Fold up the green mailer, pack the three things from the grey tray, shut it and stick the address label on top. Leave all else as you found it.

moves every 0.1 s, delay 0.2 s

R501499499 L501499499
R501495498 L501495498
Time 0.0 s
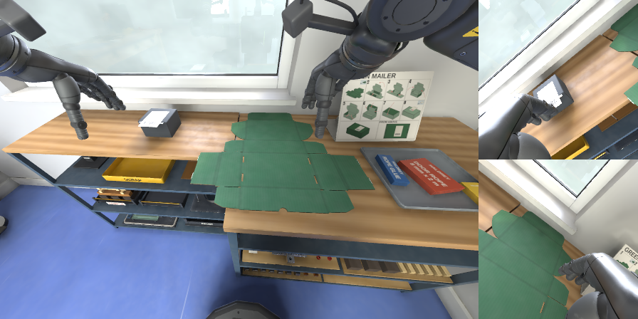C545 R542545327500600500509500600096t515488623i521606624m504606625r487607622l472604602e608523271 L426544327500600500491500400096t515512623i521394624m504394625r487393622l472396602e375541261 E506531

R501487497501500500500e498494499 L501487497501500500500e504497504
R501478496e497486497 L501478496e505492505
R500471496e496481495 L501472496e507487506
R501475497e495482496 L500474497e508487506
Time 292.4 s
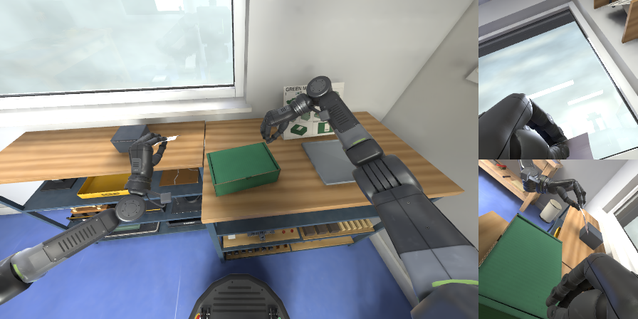C547 R531597365480598498403479489000t515541624i521551625m504550625r487551622l473553610e585574302 L444588350519522596516596475000t515457624i519447625m505447625r488450620l473451609e381596245 E500542

L554500493501498498500
L554500492500498498500
Rt500502499 L554501492500497498500e546529518
L553501492501497498500
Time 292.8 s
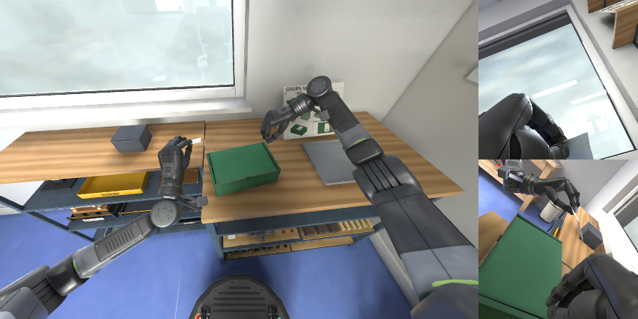C547 R531597365480598498403479489000t515541624i521551625m504550625r487551622l473553610e585574302 L466588347516521597519595476000t515457624i519447625m505447625r488450620l473451609e398612252 E500542

L553501493501498498500
L553501493500498498500
Rt501503499 L551500493500498498500
L548500493501497498500e549511510
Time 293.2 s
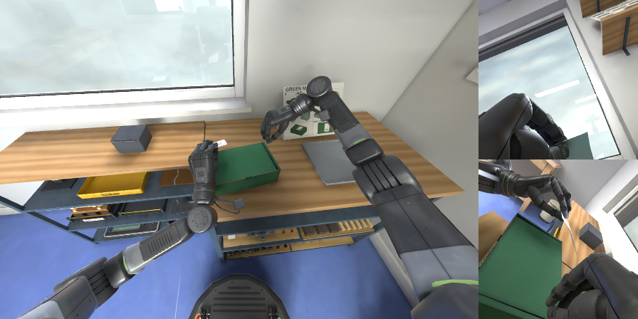C547 R531597365479598498403479489000t515541624i521551625m504550625r487551622l473553610e585574302 L488589345513520597523595478000t515457624i519447625m505447625r488450620l473451609e419622258 E500542

L540500494501498498500e538504513
L529500495500499498500t502483493i501515494e527501510
L515500497e514500505
L505500498
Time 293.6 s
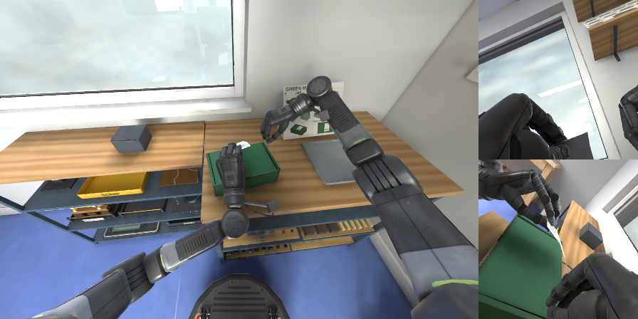C547 R530597365479598498403479489000t515541624i521551625m504550625r487551622l473553610e585574301 L505589343510519598527594479000t515457624i520447626m505447625r488450620l473451609e435625262 E500542

L499499499500500500500i499511495
hold
hold
hold
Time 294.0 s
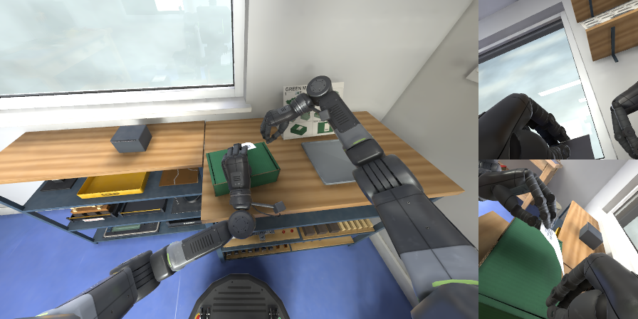C547 R531597365479598498403479489000t515541624i521551625m504550625r487551622l473553610e585574302 L506590342510519598527594479000t516457624i522448625m505446625r488450620l473451609e437625262 E500542

hold
L498499499
hold
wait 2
L500504498500494500500
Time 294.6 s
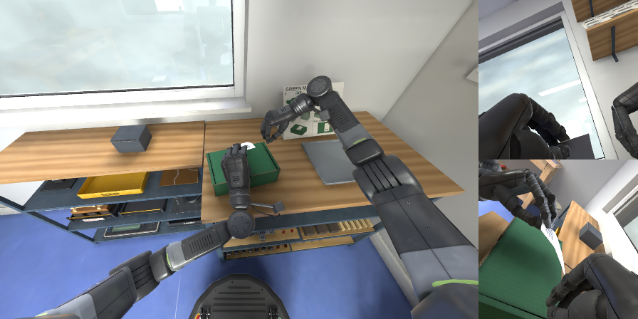C547 R531597365479598498403479489000t515541624i521551625m504550625r487551622l473553610e585574302 L506590343510519598527594479000t516457624i522448625m505446625r488450620l473451609e436625262 E500542

R496499498 L500509496500490500500
R481500493 L501513495500492500500
R464500487 L501513495
R453501483 L500513494499499499500
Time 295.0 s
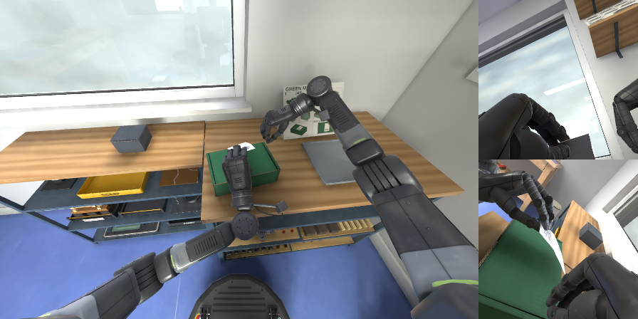C547 R529597364479598498403479489000t515541624i521551625m504550625r487551622l473553610e584575301 L506592342502519598528594481000t516457624i522448625m505446625r488450620l473451609e441626260 E500542

R452502483 L500513492497501498500
R454510484 L501511492494502497500
R461518486 L502509493493502497500
R475520491 L501505495495501498500
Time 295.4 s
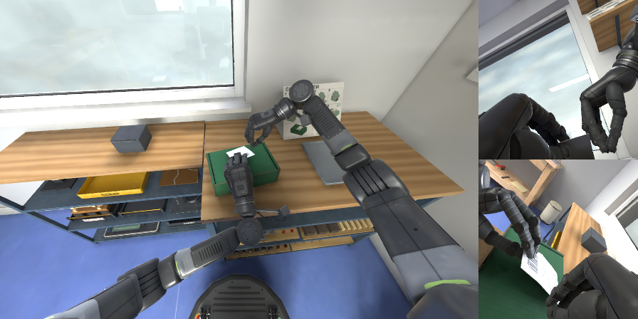C547 R512598358480598498403480489000t515541624i521551625m504550625r487551622l473553610e579580302 L506598339501522598530593479000t516457624i522448625m505446625r488450620l473451609e441628257 E500542

R491516496
R499511499 L500499499
R501507500
R500507500t501508498i499494498m500498500
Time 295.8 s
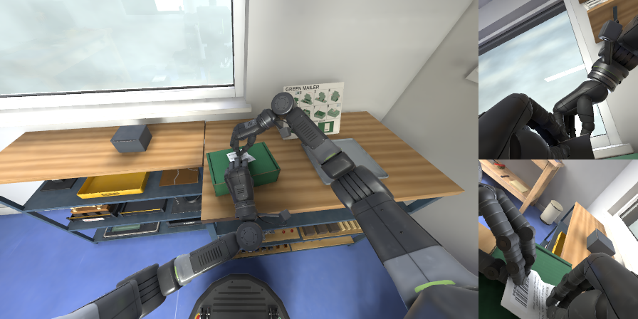C547 R503605356479598498403479489000t515542623i521551625m504550625r487551622l473553610e576584301 L507601338503528596532591473000t515457624i522448625m505446625r488450620l473451609e442628255 E500542

Rt502513495i499490496m501496498 Lt503483493
Rt501513495
hold
Rt501511495
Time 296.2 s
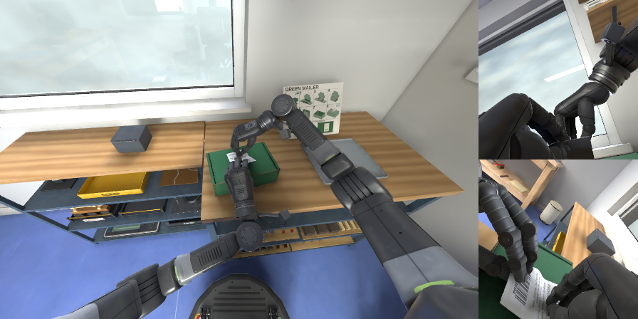C547 R503606356479598498403479489000t515544623i522552626m504549625r487551622l473553610e576584301 L507601338503528596532591473000t515457624i522448625m505445626r488450620l473451609e441629256 E500542

Rt501511495 Lt501491497i499505498m500504498
Lt499500500i500501500m500500501
Lt500501500i500499500m500499500r500499500l500499500
Rt501512496 Lt500502500i500498500m500498500r500498500l500498500
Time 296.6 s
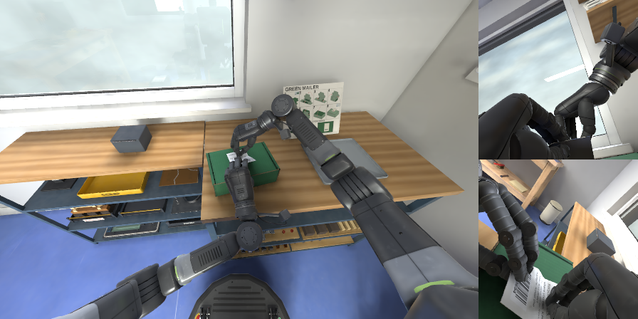C547 R503606356479598498403479489000t515545622i522552626m505549624r487551622l473553610e576584301 L507601338503527596532591473000t515458624i522448625m505445626r488450620l473451609e442629256 E500542

Lt500502499m500497499r500497500l500497500
Lt500503500i500497500m500497500r500496500l500496500
Ri498489496 Lt500509500i500492500m500493500r500491501l499491500
Lt501510500i499492500m500495500r500491501l500488500
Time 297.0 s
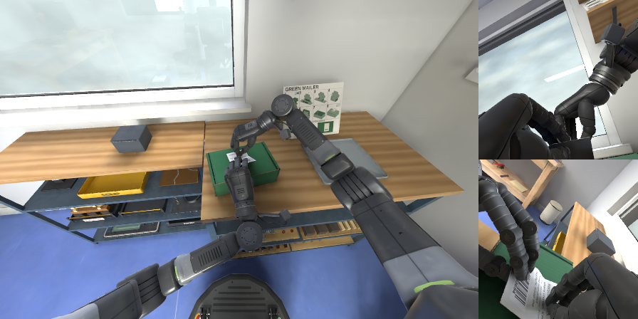C547 R503606356479598498403479489000t515545623i522552626m505549624r487551622l473553610e575584301 L507601338503527596532591473001t515460624i522446625m505443625r488448620l473448609e441629256 E500542

Lt501511500l500490500
Lt501508500r500496500l500494500
hold
Rt502512495 Lt501502500m499500500
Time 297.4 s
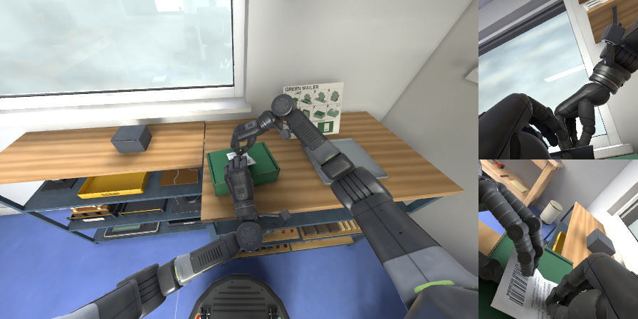C547 R503606356479598498403479489000t515545623i522552626m505549624r487551622l473553610e576584301 L507601338503527596532591473018t514470624i522438625m505437625r488439621l473436609e442629256 E500542

hold
R499505499t501511495i499490496 Lt501499501
Rm499497499 Lt501498501
Lt501497501
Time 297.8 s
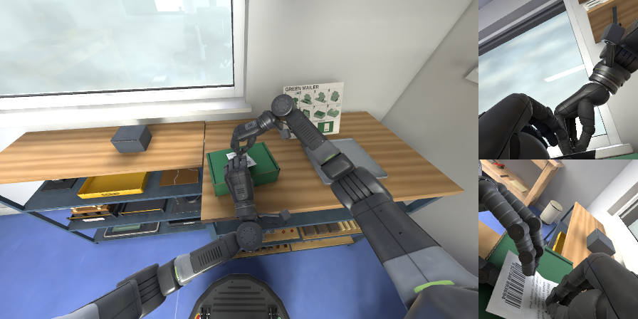C547 R503606356479598498403479489000t515545623i522552626m505549624r487551622l473553610e576584301 L507601338503527596532591473021t515473624i522438625m504437625r488437621l473435609e442629256 E500542

Lt501497500
Ri498490496
Rt502512496m501497499 L499499501t501498500
hold
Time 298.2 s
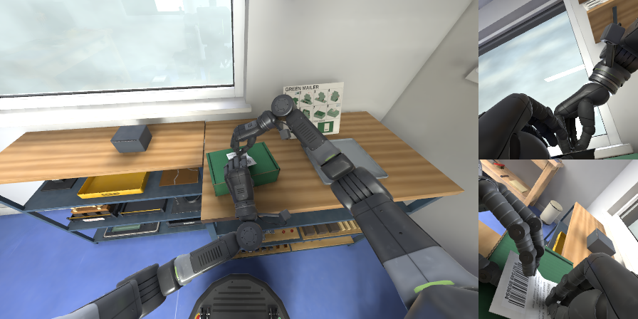C547 R503606356479598498403479489000t515545622i522551626m503549624r487551622l473553610e576584301 L507601338503527596532591473018t515470625i522438625m504437625r488437621l473435609e442629256 E500542

Lt500499500
hold
Rt502511495
L500500499
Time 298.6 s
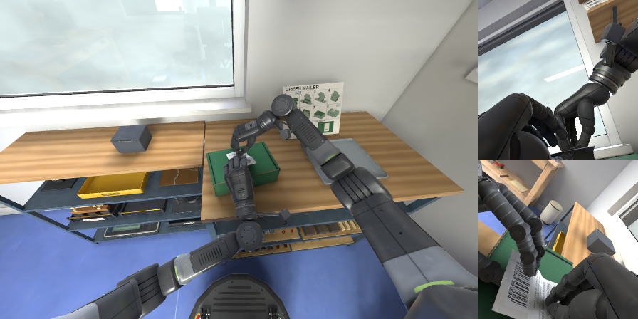C547 R503606356479598498403479489000t515546623i522552626m504549625r487551622l473553610e576584301 L507601339503527596532591473016t516468625i522438625m504437625r488437621l473435609e442628256 E500542

L501499496
L502498492
L503496488t500501500e501501497
L504495483e502501495
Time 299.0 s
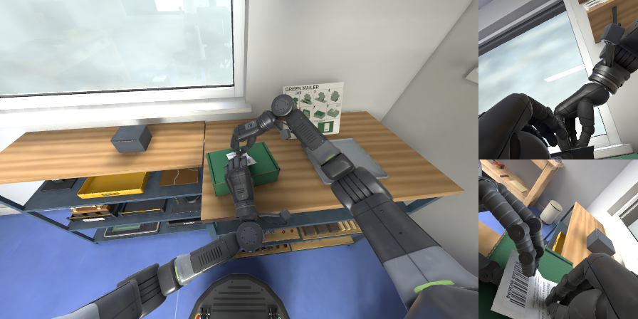C547 R503606356479598498403479489000t515546622i522552626m504549624r487551622l473553610e576584301 L507601338503527596532591473017t515469625i522437625m504437625r488437621l473435609e442629255 E500542

L505494480t502497499e503502493
L502495481e502503492
L492490483t500499500e494503492
L482487484e485502491
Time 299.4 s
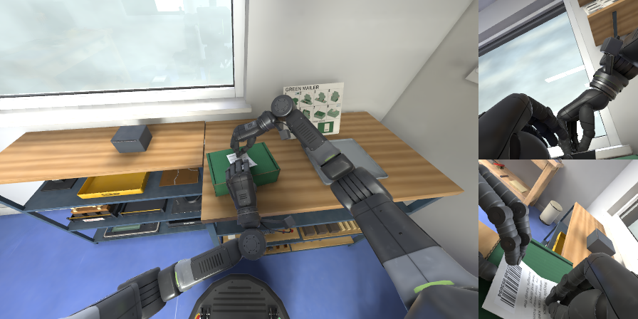C547 R503606356479598498403479489000t515546622i522552626m504548624r487551622l473553610e576584301 L509599332503527596532591473017t515469624i522437625m504437625r488437621l473435609e443630253 E500542

L484490490e488500494
L493495496e495500498
hold
hold
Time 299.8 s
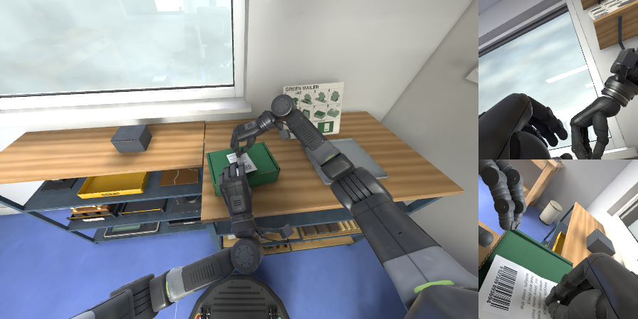C547 R503606356479598498403479489000t515546622i522552626m504548624r487551622l473553610e576584301 L504595326503528596532591473016t515469625i522437625m504437625r488437621l473435609e439630250 E500542

hold
R500497499 L479496498
R501491496e505495501 L459492496
R503490480e517503494 L448491494
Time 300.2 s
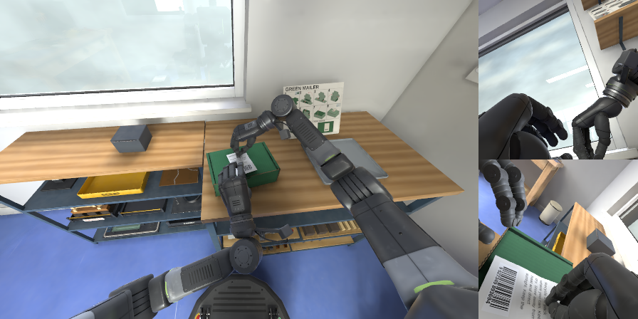C547 R503606356479598498403479489000t515546622i522552626m504548624r487551622l473553610e576584301 L504595326503527596532591473016t515469625i522437625m504437625r488437621l473435609e436630250 E500542

R505496466e526512486 L448490493
R505505471 L450490493
R503509488 L450490494500499500500e450480489
R500508499 L449491495e449475488
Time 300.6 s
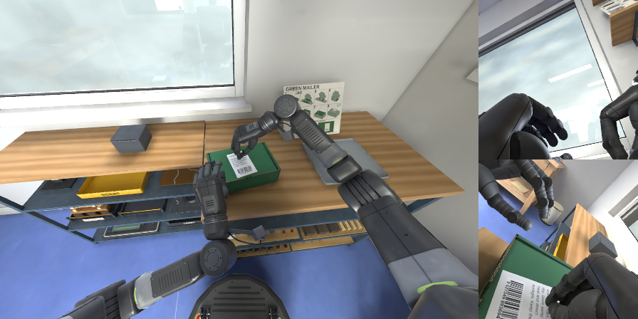C547 R504604347480598498403480489000t515546622i522552626m504549625r487551622l473553610e584587297 L483591324504528596532591473016t515469625i522437625m504437625r488437621l473435609e416625244 E500542

R499504501 L452491495
R500503500 L470494496
R501502499
R501496499 L500499500
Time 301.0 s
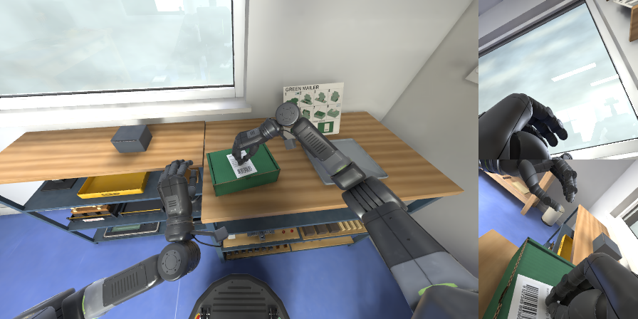C547 R505606346479598498403479489000t515546622i522552626m504548624r487551622l473553610e584588297 L463588322503528596532591473016t515468625i522437625m504437625r488437621l473435609e397616240 E500542

R501490503
R503490518
R505496531
R504505525
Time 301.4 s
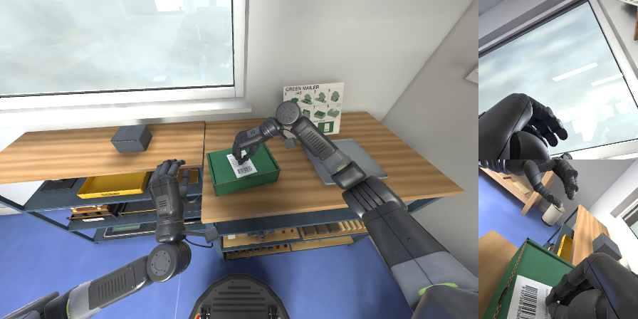C547 R505604347479598498403479489000t515546622i522552626m504548625r487551622l473553610e582586298 L462588322503528596532591473016t515468625i522437625m504437625r488437621l473435609e397616239 E500542

R502509510
R501508500
R501504498
hold
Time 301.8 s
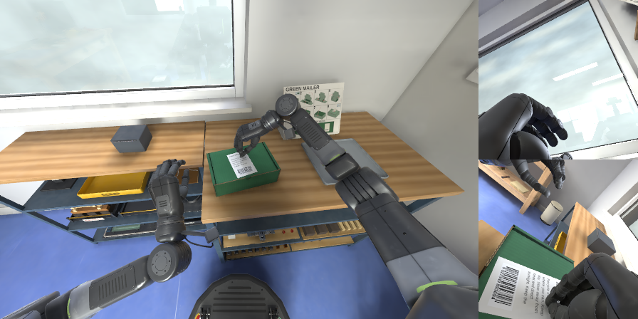C547 R506606355479598497403479489000t515546622i522552626m504548624r487551622l473553610e579584300 L462588322503528596532591473016t515468625i522437625m504437625r488437621l473435609e398616239 E500542

R501503499
R501497499
R498491498
R483491491
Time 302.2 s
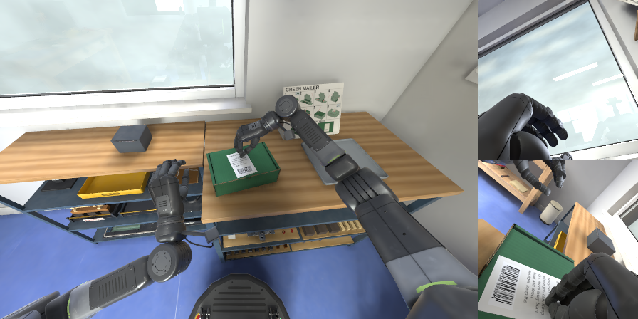C547 R506606356479598498403479489000t515546622i522552626m504548625r487551622l473553610e579584300 L462588322503528596532591473016t515468625i522437625m504437625r488437621l473435609e398616240 E500542

R469496485
R474505487
R490508495
R500508499
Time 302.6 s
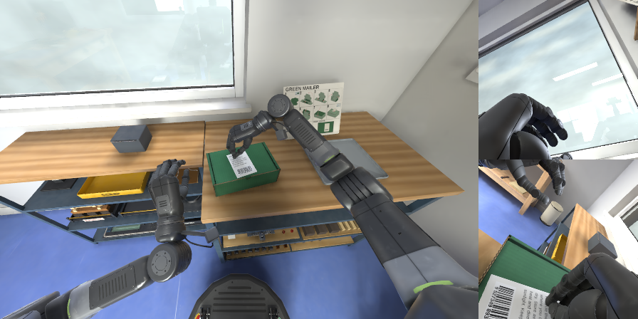C547 R497605352480598498403480489000t515546622i522552626m504549625r487551622l473553610e575585301 L462588322503528596532591473016t515468625i522437625m504437625r488437621l473435609e398616240 E500542

hold
R502504499
hold
hold
hold
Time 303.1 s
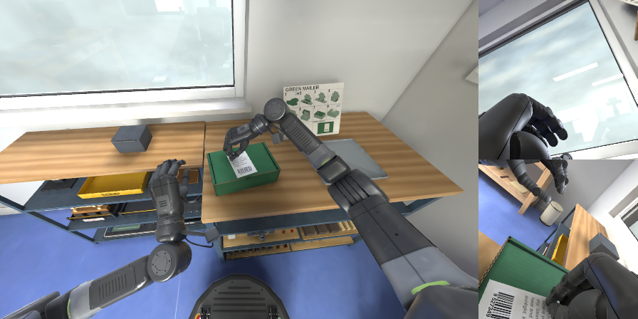C547 R497606352479598498403479489000t515546622i522552626m504549624r487551622l473553610e575586301 L462588322503528596532591473016t515468625i522437625m504437625r488437621l473435609e398616240 E500542

hold
L501499499
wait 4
R502503499
R502497499
R503491497
R507490485
R512494472 L501499499
R516499464e531512484
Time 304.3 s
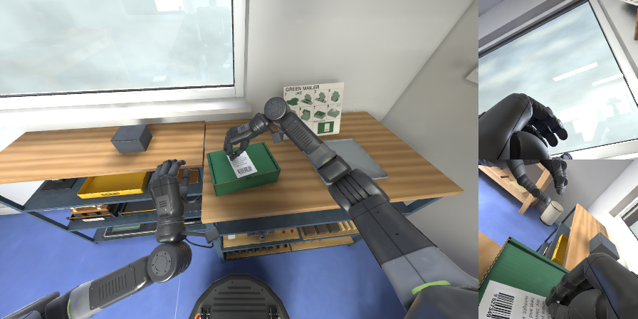C547 R497604350479598498403479489000t515546622i522552626m504549625r487551622l473553610e577586300 L462588322503528596532591473016t515468625i522437625m504437625r488437621l473435609e398616239 E500542

R516501465
R510506477
R503509491
R500508499
